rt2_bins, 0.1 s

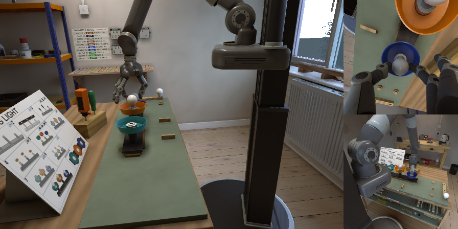R 564 22 156, 0 0 -100, 81 58 0, 39, tips 0 -33 176, 30 94 177, 0 29 178, -30 95 176. Base. Camera 123 1091 476, 21 -91 -35, -98 -21 -3

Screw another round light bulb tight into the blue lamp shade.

0 128 128 128 128 128 83 215 128 127 128 128 128 128 128 128 128 128 128 128 128 128 128
